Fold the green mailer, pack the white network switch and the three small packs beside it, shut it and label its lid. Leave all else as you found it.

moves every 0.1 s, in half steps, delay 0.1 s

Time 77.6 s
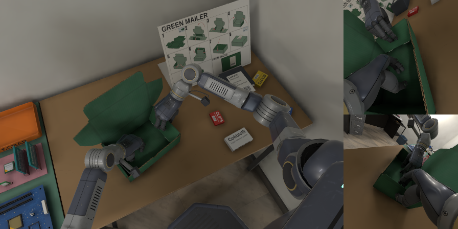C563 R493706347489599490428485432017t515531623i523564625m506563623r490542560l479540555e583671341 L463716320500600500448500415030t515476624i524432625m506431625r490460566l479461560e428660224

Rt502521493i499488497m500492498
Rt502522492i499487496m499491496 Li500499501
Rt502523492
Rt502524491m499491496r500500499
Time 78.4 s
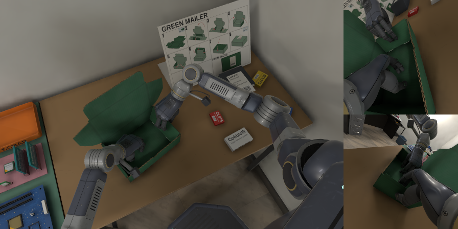C563 R493706347488599489428484432014t515534623i524563625m506562623r490541559l478541553e583671341 L463716320500600500448500415030t514476624i523431625m507430625r490460566l479461560e428660224

R497530496510500488500t503526489i497484494m500488494e493490507 Lt498501500i501498501
R497534496513498485500t504527487m500489495 Lm499500500
R497536496513498485500
R497538495511500485500t504528487m499490496
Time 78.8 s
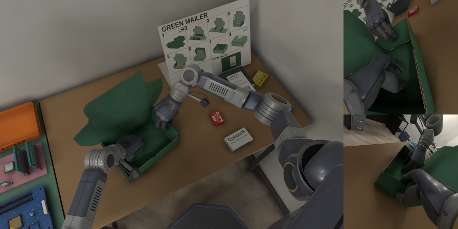C563 R493707347495600497428494431009t516536622i523561624m507560622r490543557l479541553e582668343 L463716320500600500448500415030t513476624i524431625m506430625r490460566l479461560e429660224

R497540495511500483500 Lt499501500
R497544495509500484500t504528487i498486495m499491496r500499501l500501499
R497542495505500487500t504529485m499492496 Lt500501500i500497500
Rt504531484i499489495r500500502 Lt500501501
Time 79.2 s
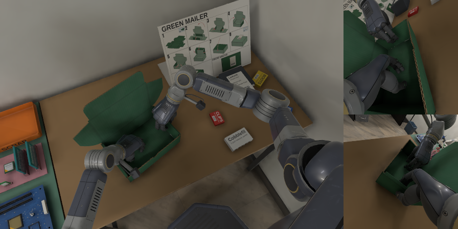C563 R493709347503600507428507431004t516536622i522555623m506555620r490543554l478541552e580665344 L463716320500600501448500415030t513476624i524431626m506430625r490460566l479461560e429660224

R499538496t504532484m500494497 Lt501501501
Rt504532483i498489495 L498514498i500498501
Rt504533482m500493497
R499538496t503528487i498492497m500496499r500500502l500500499 Lt502502501
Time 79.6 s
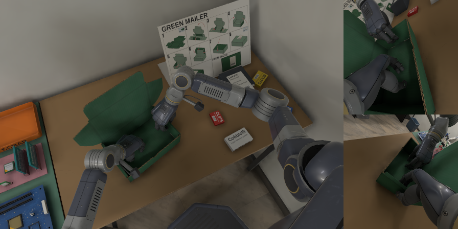C563 R493709347504600508428509431003t517537622i522555622m506554620r490543553l478542551e579665344 L463716320499600500448500415030t513475624i524430625m506430625r490460566l479461560e428660224

R499542496497502495500t501520491i500496498m500500501
R501544496t501515495i500499500m500503502
R502546498495500497500t500512497i500501501m500504502 Lt503503500i500499500
R504546497492500500500t500510497i500502501m500505501
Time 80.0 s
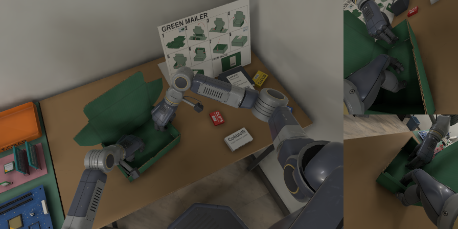C563 R493710347505599509428510431008t517533623i522555623m506557622r490542551l477542550e579665344 L463716319500600500448500415029t514474625i524430626m506430625r490460566l479461560e428660224

R504544499t500510497i501503501m500504501
R506542501491502498500t500510497m500503501
R506542501491502498500t500509498i500502501m500502501 Lt503504501
Rt499509498
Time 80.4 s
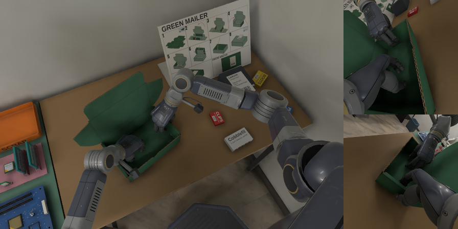C563 R492711347503600508428507431014t517531624i523558624m506561623r490542550l477542550e580666344 L463716319500600500448500415030t514475624i524430625m506430625r490460566l479461560e428660224

Rt499509498i500501500m500501500 Lt503504501i500501500
Rt500509498i500501500 Lt504504501
Lt504505501
Rr500501504
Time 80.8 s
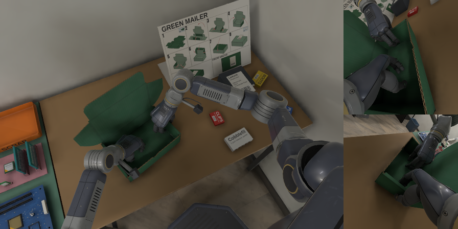C563 R492711347503600508428508431017t516528624i523559624m506562623r490542550l477542550e579666344 L463716320500600500448500415030t515475624i524430625m506430625r490460566l479461560e428660224

R511530504t500508498i500502500m500502501r500500504l501500501
R511522504t499503499i501505501m500504501r500500507l502498503 Li499502500
R511514504t499498500i501508501m500506502r500498511l501498505 Lt504505501
R511508504493502497500t499496500i501508501m500506501r500498514l501498507
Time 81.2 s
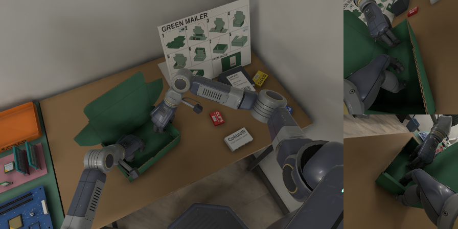C563 R492711347504600507428508431022t516528624i523564625m506566624r490542552l478540553e579666344 L463716320500600500448500415030t515475624i524430625m506430625r490460566l479461560e428660225

R509500502494502499500t499495501m500504501r500498515 Lt503505501
R504492501490502502500t500497500r500499514l501500504
R502488500488502502500t500499500r499500511e502496502
R500482498491500504500r499502509
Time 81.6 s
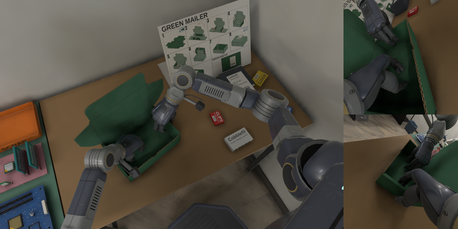C563 R493707347502600503428503431030t515524624i524569625m506569625r490539565l479539559e581666344 L463716320500600500448499415031t515477624i524432625m506430625r490460566l479461560e428660225

R499482496493500504500r499502506
Rr500500501
Rr500500499 Lt503502501i499499501
Rr500500498
